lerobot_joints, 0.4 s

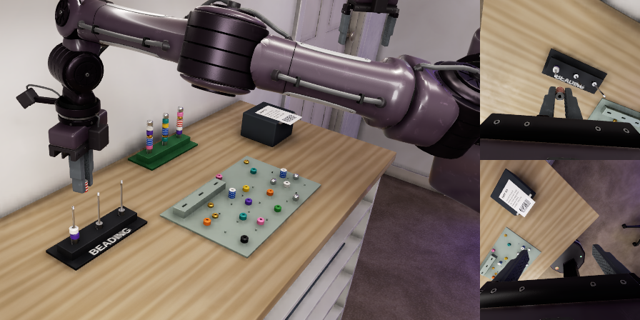R joints 138 24 -136 78 -80 47 156, 555 -229 1209, 0 0 -100, -43 -91 0, 110. L joints 111 58 -124 58 -83 18 125, 523 531 1032, 0 -1 -100, 60 -80 0, 15. Torso joints 790. Base. Camera -205 831 1509, 65 -59 -47, -63 -77 11
{"right_j1.pos": 138.4, "right_j2.pos": 23.5, "right_j3.pos": -136.1, "right_j4.pos": 77.8, "right_j5.pos": -79.6, "right_j6.pos": 46.6, "right_j7.pos": 155.5, "right_grip.pos": 100, "left_j1.pos": 111.3, "left_j2.pos": 57.5, "left_j3.pos": -124.0, "left_j4.pos": 58.0, "left_j5.pos": -82.6, "left_j6.pos": 18.2, "left_j7.pos": 125.4, "left_grip.pos": 13, "t1.pos": 790.4, "forward.pos": 0.0, "left.pos": 0.0, "turn_left.pos": 0.0}

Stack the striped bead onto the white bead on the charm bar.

{"right_j1.pos": 138.5, "right_j2.pos": 23.6, "right_j3.pos": -136.1, "right_j4.pos": 77.9, "right_j5.pos": -79.6, "right_j6.pos": 46.6, "right_j7.pos": 155.5, "right_grip.pos": 100, "left_j1.pos": 109.0, "left_j2.pos": 55.0, "left_j3.pos": -124.4, "left_j4.pos": 51.0, "left_j5.pos": -81.9, "left_j6.pos": 19.9, "left_j7.pos": 124.4, "left_grip.pos": 0, "t1.pos": 790.3, "forward.pos": 0.0, "left.pos": -0.1, "turn_left.pos": 0.0}
